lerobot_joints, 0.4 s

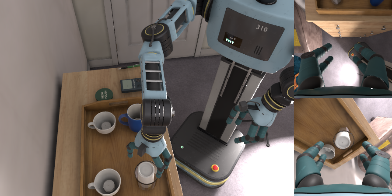R joints 85 2 -74 43 -109 91 129, 628 -49 174, 13 0 -99, 0 100 0, 91, tips 19 -53 131, 19 54 131, -19 53 131, -19 -53 131. L joints 132 58 -123 135 -83 58 -62, 400 131 219, 27 -27 -92, -70 -71 0, 51, tips 19 34 131, 19 -34 131, -19 -34 131, -19 34 131. Torso joints 741. Camera 883 133 873, -50 -37 -78, -59 80 0
{"right_j1.pos": 85.4, "right_j2.pos": 2.3, "right_j3.pos": -74.4, "right_j4.pos": 43.0, "right_j5.pos": -109.4, "right_j6.pos": 91.1, "right_j7.pos": 128.8, "right_grip.pos": 81, "right_thumb_x.pos": 19.1, "right_thumb_y.pos": -53.3, "right_thumb_z.pos": 130.9, "right_index_x.pos": 18.6, "right_index_y.pos": 53.7, "right_index_z.pos": 131.3, "right_middle_x.pos": -18.6, "right_middle_y.pos": 53.0, "right_middle_z.pos": 131.1, "right_ring_x.pos": -18.6, "right_ring_y.pos": -53.1, "right_ring_z.pos": 131.3, "left_j1.pos": 132.2, "left_j2.pos": 58.5, "left_j3.pos": -123.5, "left_j4.pos": 135.1, "left_j5.pos": -83.0, "left_j6.pos": 58.3, "left_j7.pos": -62.3, "left_grip.pos": 46, "left_thumb_x.pos": 18.6, "left_thumb_y.pos": 33.5, "left_thumb_z.pos": 131.1, "left_index_x.pos": 18.6, "left_index_y.pos": -33.8, "left_index_z.pos": 131.2, "left_middle_x.pos": -18.6, "left_middle_y.pos": -33.9, "left_middle_z.pos": 131.0, "left_ring_x.pos": -18.6, "left_ring_y.pos": 34.1, "left_ring_z.pos": 130.9, "t1.pos": 740.6}

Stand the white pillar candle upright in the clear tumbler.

{"right_j1.pos": 88.7, "right_j2.pos": 12.7, "right_j3.pos": -70.9, "right_j4.pos": 63.8, "right_j5.pos": -105.3, "right_j6.pos": 101.6, "right_j7.pos": 138.1, "right_grip.pos": 81, "right_thumb_x.pos": 19.0, "right_thumb_y.pos": -53.5, "right_thumb_z.pos": 130.8, "right_index_x.pos": 18.6, "right_index_y.pos": 53.3, "right_index_z.pos": 131.3, "right_middle_x.pos": -18.6, "right_middle_y.pos": 52.8, "right_middle_z.pos": 130.6, "right_ring_x.pos": -18.6, "right_ring_y.pos": -53.8, "right_ring_z.pos": 130.7, "left_j1.pos": 132.2, "left_j2.pos": 58.5, "left_j3.pos": -123.5, "left_j4.pos": 135.1, "left_j5.pos": -83.0, "left_j6.pos": 58.3, "left_j7.pos": -62.3, "left_grip.pos": 46, "left_thumb_x.pos": 18.6, "left_thumb_y.pos": 33.6, "left_thumb_z.pos": 130.9, "left_index_x.pos": 18.6, "left_index_y.pos": -33.6, "left_index_z.pos": 131.1, "left_middle_x.pos": -18.6, "left_middle_y.pos": -34.2, "left_middle_z.pos": 131.0, "left_ring_x.pos": -18.6, "left_ring_y.pos": 34.1, "left_ring_z.pos": 130.9, "t1.pos": 740.5}
